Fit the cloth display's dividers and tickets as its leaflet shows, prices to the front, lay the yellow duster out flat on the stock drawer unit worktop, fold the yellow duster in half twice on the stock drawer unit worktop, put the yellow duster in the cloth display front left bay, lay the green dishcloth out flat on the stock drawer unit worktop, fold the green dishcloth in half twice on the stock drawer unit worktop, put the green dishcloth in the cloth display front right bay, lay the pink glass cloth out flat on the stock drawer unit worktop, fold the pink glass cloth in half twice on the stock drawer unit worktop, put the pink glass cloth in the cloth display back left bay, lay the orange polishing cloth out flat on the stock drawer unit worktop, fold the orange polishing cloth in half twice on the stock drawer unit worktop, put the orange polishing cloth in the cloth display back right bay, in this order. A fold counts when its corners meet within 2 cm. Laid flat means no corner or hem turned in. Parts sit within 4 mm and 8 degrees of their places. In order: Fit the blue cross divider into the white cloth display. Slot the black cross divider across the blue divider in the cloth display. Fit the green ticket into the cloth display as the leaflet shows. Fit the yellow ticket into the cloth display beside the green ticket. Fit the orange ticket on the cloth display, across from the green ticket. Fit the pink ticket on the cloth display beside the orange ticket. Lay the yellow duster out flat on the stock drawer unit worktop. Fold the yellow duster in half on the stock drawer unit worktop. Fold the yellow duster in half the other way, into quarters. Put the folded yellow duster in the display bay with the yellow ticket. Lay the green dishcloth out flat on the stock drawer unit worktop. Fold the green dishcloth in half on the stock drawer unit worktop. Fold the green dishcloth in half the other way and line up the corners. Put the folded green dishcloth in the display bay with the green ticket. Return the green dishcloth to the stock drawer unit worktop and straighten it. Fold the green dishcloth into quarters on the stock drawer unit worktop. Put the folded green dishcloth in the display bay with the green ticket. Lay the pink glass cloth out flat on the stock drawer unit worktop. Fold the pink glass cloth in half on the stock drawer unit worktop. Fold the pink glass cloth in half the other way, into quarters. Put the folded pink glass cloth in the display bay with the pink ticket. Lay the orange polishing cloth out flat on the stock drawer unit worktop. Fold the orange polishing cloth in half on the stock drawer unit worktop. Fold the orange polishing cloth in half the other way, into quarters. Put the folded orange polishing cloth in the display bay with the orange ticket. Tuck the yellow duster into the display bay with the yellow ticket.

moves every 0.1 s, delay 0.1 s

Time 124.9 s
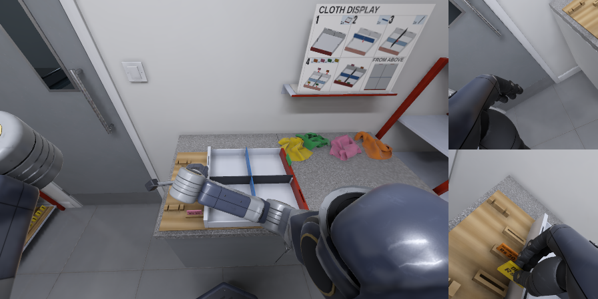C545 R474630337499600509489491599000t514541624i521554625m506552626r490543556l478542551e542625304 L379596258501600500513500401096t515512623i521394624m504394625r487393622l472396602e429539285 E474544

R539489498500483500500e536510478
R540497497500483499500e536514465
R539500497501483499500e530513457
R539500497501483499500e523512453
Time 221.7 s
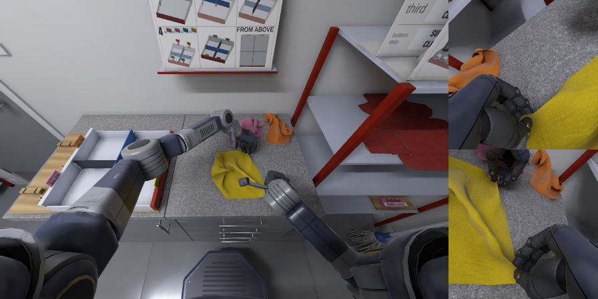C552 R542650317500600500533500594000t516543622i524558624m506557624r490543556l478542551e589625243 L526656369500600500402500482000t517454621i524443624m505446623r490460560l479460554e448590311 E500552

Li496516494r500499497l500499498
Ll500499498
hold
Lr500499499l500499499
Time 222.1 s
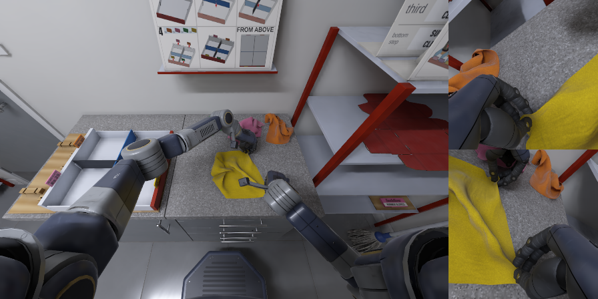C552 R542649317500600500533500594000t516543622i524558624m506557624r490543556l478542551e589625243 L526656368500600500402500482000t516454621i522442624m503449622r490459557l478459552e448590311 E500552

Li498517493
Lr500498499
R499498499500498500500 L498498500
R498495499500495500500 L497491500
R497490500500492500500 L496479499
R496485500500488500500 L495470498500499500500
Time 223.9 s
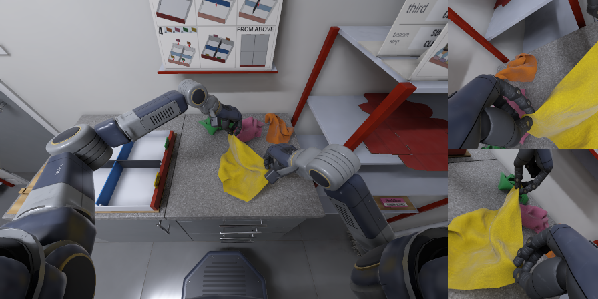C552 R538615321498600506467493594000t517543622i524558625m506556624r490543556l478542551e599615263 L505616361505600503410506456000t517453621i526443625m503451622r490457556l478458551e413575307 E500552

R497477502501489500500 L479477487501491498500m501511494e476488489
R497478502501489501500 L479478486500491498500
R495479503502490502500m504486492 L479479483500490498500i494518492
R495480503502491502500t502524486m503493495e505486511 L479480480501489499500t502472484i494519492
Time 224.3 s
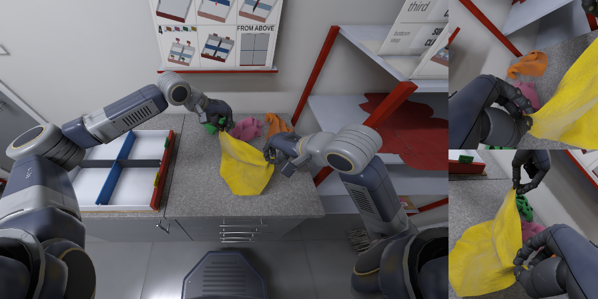C552 R537604322496600508451491587000t518548620i524558625m502549621r490543556l478542551e603608271 L496605356507600505417509444000t518453621i526443625m507451623r490457556l478458551e402570300 E500552

R495481503502491501500e505485511 L479481479501489499500
R495481504502491501500t502524486i496483493m501491495 L480481479501488498500
R495483504502492502500t501524486i496482493 L481482478501488498500t500471484m497512493
R495484504502492502500m499490494 L482484477501489499500
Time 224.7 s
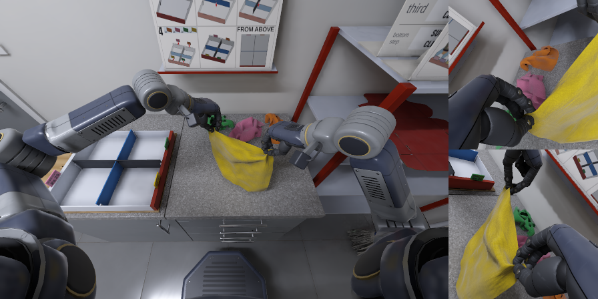C552 R535597324493599510441488580000t519548620i524558625m506550622r490543556l478542551e604604275 L488598348509599508427512432000t520453622i528443625m508450623r490457556l478458551e395567294 E500552

R496486501502493501500t501525486 L485487474501489499500
R497489499502495501500m500490494 L488489470501488499500
R497491498501496501500i495481492 L491491467501488500500m498512493e490489489
R497491497501496501500t501526485 L492492467501489500500e491488490
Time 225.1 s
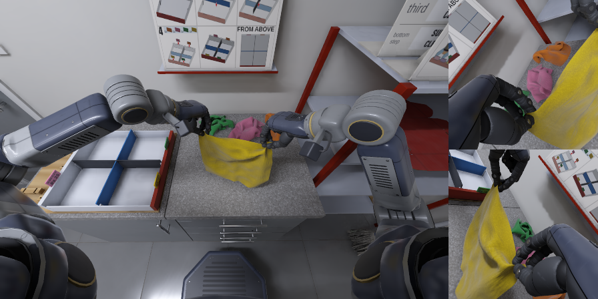C552 R533591325490599511434485573000t520548621i525558625m505550622r490543556l478542551e605601279 L481592337509599512441515421000t520453622i528442626m506452623r490457556l478458551e388565287 E500552

R497493497501497501500i495480492m498489494 L493493472501490499500t500471483
R498495498501498501500i497479491 L495494479501493499500i492520492
L497497487500496500500
R500499499500499500500
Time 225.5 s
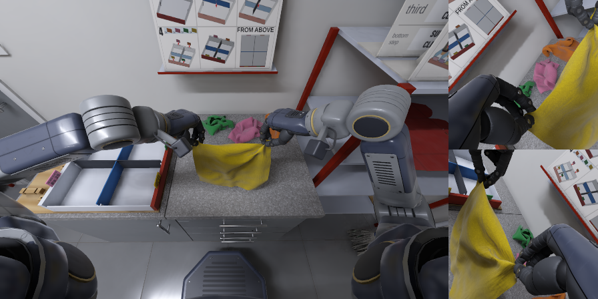C552 R532588325488598512430483570000t518549621i519560626m503547621r490543556l478542551e605600281 L478590325508598516454518413000t521453622i530443626m507452623r490457556l478458551e385561283 E500552

hold
hold
hold
hold
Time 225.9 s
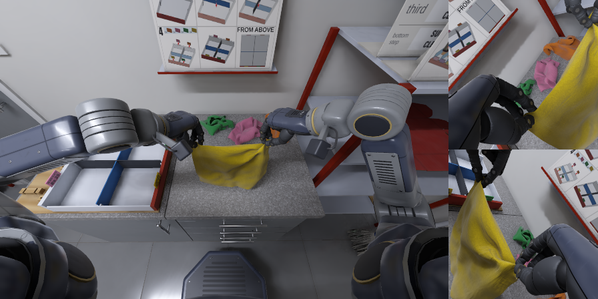C552 R532589325488599512430483569000t518549621i519560626m503547621r490543556l478542551e605599281 L478590324508599515454517413000t521453622i531443626m507452623r490457556l478458551e385561283 E500552

hold
L500499498
R500499498
hold
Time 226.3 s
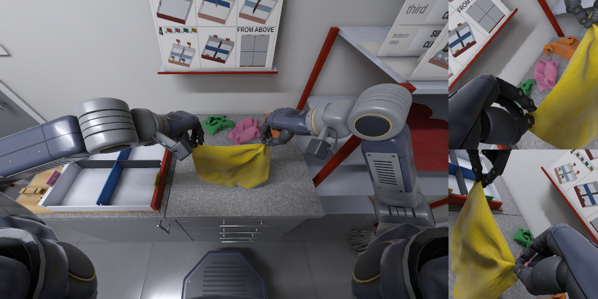C552 R532588325488599512430483569000t518549621i519560626m503547621r490543556l478542551e605599281 L478590324508599515454517413000t521453622i531443626m507452623r490457556l478458551e385561283 E500552

hold
R500500499
hold
hold
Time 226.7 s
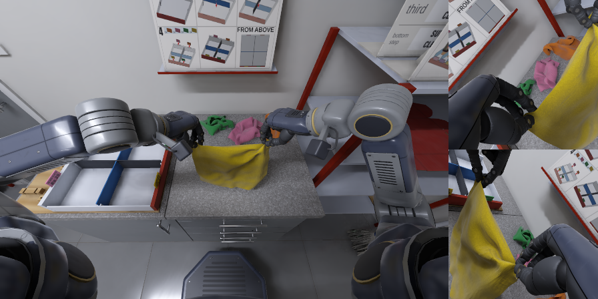C552 R532588325488599512430483569000t518549621i519560626m503547621r490543556l478542551e605600281 L478590324508599515454517413000t521453622i531443626m507452623r490457556l478458551e385561283 E500552

hold
hold
hold
hold
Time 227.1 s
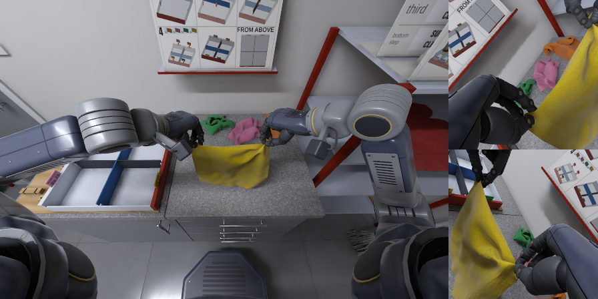C552 R531589325488599512430483569000t518549621i519560626m503547621r490543556l478542551e605600281 L478590324508599515454517413000t521453622i531443626m507452623r490457556l478458551e385561283 E500552

hold
hold
hold
hold
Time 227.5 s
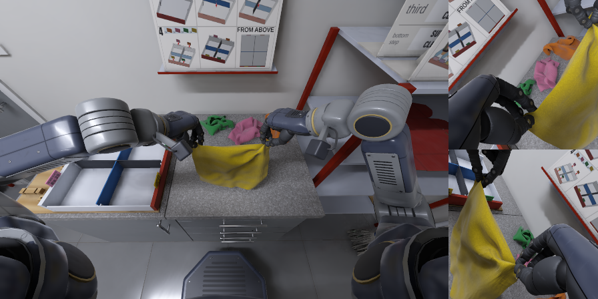C552 R531589325488599512430483569000t518549621i519560626m503547621r490543556l478542551e605600281 L478590324508599515454517413000t521453622i531443626m507452623r490457556l478458551e385561283 E500552

hold
hold
hold
hold
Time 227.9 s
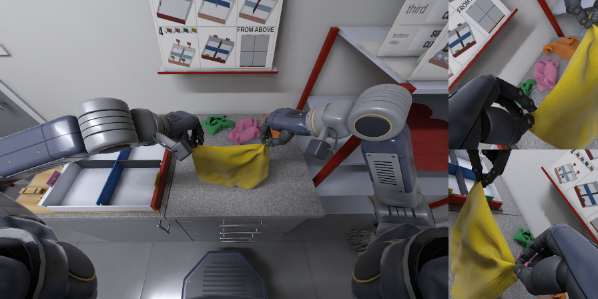C552 R531589325488599512430483569000t518549621i519560626m503547621r490543556l478542551e605600281 L478590324508599515454517413000t521453622i531443626m507452623r490457556l478458551e385561283 E500552

hold
hold
hold
hold
hold
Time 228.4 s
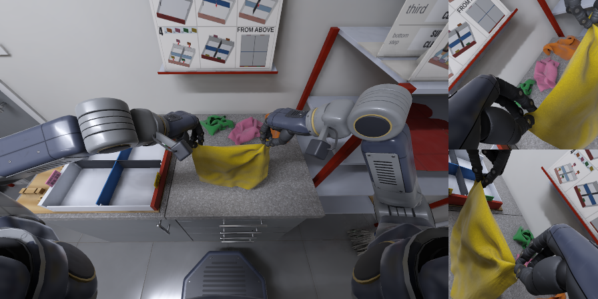C552 R531589325488599512430483569000t518549621i519560626m503547621r490543556l478542551e605600281 L478590324508599515454517413000t521453622i531443626m507452623r490457556l478458551e385561283 E500552

hold
B492499500
B478498500
B463497500
B452496499
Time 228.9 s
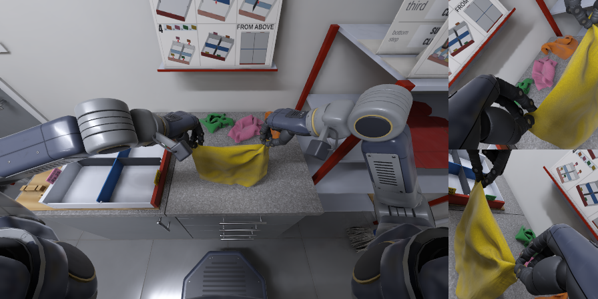C553 R532589323488599511430483569000t518549621i519560626m503547621r490543556l478542551e605599277 L478590323508599514454516413000t521453622i531443626m507452623r490457556l478458551e385560280 E500552

B447496499
B450496499
B459496500
B473497500
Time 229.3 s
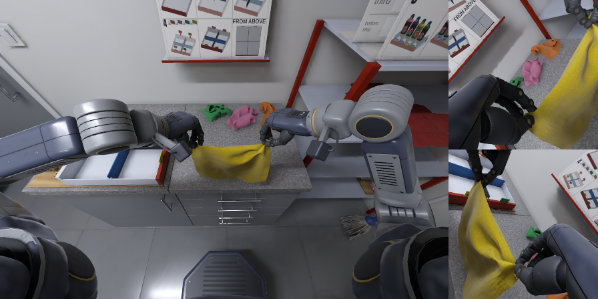C552 R531588326488598513430482569000t518549621i519560626m503547621r490543556l478542551e604600283 L478589325508598516454517413000t521453622i531443626m507452623r490457556l478458551e385561286 E500552

B489499500
hold
hold
hold
